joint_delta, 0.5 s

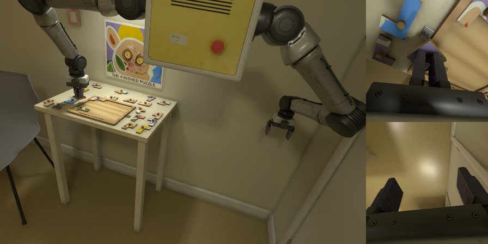R joints -11 54 -15 104 47 -77 21, 325 -442 807, 0 0 -100, 0 -100 0, 94. L joints -2 89 -56 95 80 -33 29, 233 608 825, 0 0 -100, 30 -95 0, 10. Torso joints 448. Base. Camera -719 -86 1340, 87 11 -49, 21 -97 14

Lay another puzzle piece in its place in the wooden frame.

L493475497540402492790490 B500500500
